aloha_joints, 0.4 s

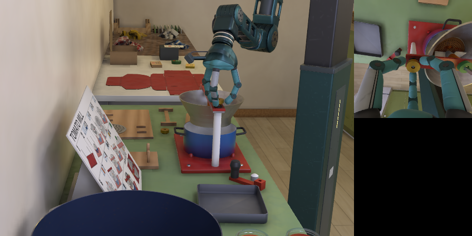R joints -89 8 109 8 -78 169, 74 404 981, 0 1 -100, 19 -98 -1, 36, tips 0 -27 152, 23 13 153, -23 13 153. Torso joints 820. Base. Camera -557 1666 1356, 50 -82 -30, -85 -53 2
[-1.549, 0.145, 1.904, 0.140, -1.357, 2.948, 0.25, 0.000, -0.027, 0.152, 0.023, 0.013, 0.153, -0.023, 0.013, 0.153, 0.820, 0.000, 0.000, 0.000]

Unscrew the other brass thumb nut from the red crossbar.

[-1.487, 0.176, 1.864, 0.368, -1.441, 2.616, 0.16, 0.000, -0.019, 0.153, 0.019, 0.012, 0.153, -0.019, 0.010, 0.153, 0.820, 0.000, 0.000, 0.000]
